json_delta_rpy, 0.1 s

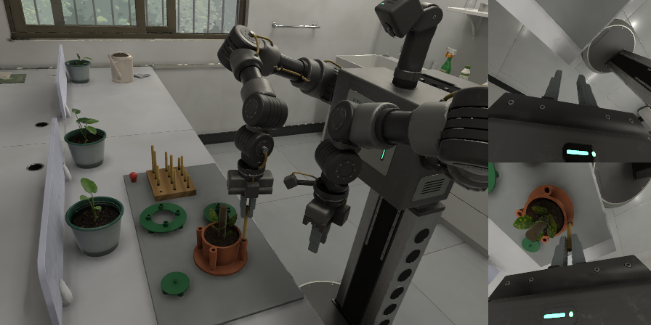R 470 -5 194, 0 1 -100, -97 26 0, 9. L 391 200 247, 0 0 -100, -87 -50 0, 30. Base. Camera 814 666 773, -38 -78 -49, -92 39 8

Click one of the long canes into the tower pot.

{"right": {"position": {"x": 0.0, "y": 0.0, "z": -1.0}, "rotation": {"roll": 0.1, "pitch": -0.1, "yaw": 0.0}, "grip": 0.20}}
